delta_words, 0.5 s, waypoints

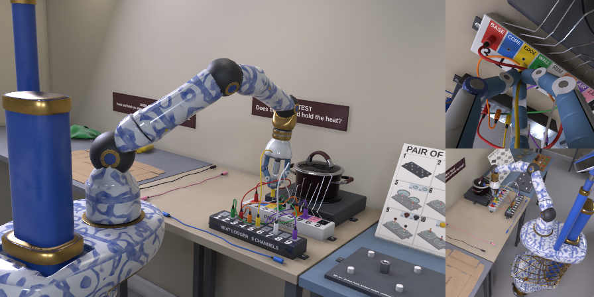R 179 475 1456, -10 99 -1, 79 8 -60, 2, tips 0 -8 147, 9 5 146, -8 4 147. Base. Camera 590, 1 24 97, 100 -4 0

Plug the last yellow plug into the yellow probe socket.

R right 1 down 10 tipnear 2 cw 2 close 2t500503498i491494495m504500499 B500500500
